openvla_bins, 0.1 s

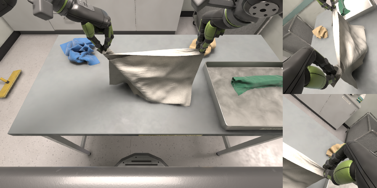R 190 -152 436, -1 53 85, 0 -85 53, 0, tips 14 37 125, 22 48 125, 6 49 126, -10 43 56, -22 42 51. L -121 -152 438, 1 53 85, -93 32 -19, 0, tips 14 -39 125, 22 -50 125, 7 -50 126, -10 -43 56, -22 -42 51. Base. Head 0 58. Camera 1330, 0 -53 -85

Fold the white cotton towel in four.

128 124 138 128 128 128 0 128 128 128 128 128 128 128 128 128 128 128 128 128 128 128 128 125 137 128 128 128 0 128 128 128 128 128 128 128 128 128 128 128 128 128 128 128 128 128 128 128 128
